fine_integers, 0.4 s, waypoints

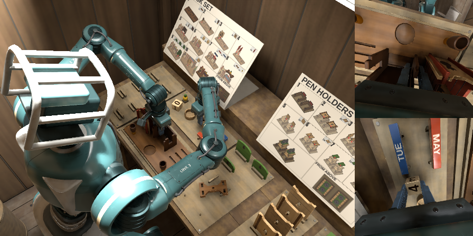R 558 -1 32, 0 1 -100, -100 5 0, 33. L 380 73 50, 0 0 -100, 11 99 0, 22. Base. Camera -95 -573 1191, 40 45 -80, 74 -67 -1
55817,-140,3175,-21585,22771,52,3297,38049,7333,4963,-1705,-31355,1,2158,0,0,0

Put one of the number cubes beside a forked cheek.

55801,-143,3178,-21583,22776,56,0,38047,7411,10345,-1229,-31394,21,2158,-18,1,0
